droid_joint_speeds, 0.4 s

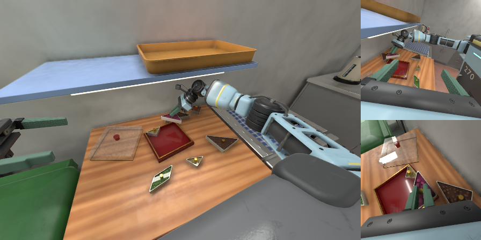R joints 96 35 -79 53 -60 62 -65, 676 -213 123, 23 67 -70, 94 -33 0, 13. L joints 60 46 -16 116 -61 69 -33, 427 149 343, 5 -97 -22, -100 -6 5, 110. Torso joints 465. Base. Camera 153 -34 542, 70 -31 -65, -40 -92 0

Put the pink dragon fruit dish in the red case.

[-0.03, -0.14, 0.03, -0.26, 0.05, 0.15, -0.25, 1.00, 0.00, 0.00, 0.00, 0.00, 0.00, 0.00, 0.00, 0.00, 0.000, 0.000, 0.000, 0.000]
